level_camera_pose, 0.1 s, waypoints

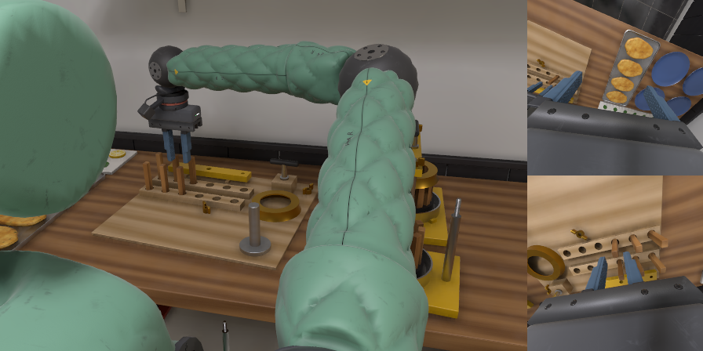R -207 462 1076, 0 100 0, -94 0 33, 30. L -492 266 936, 0 100 0, -99 0 15, 110. Camera 582, -1 43 90, 100 2 0
R448615519500600500406500533030 L377566484500600500401500515110

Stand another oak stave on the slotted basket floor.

R448616519500600500406500534030 L377567484
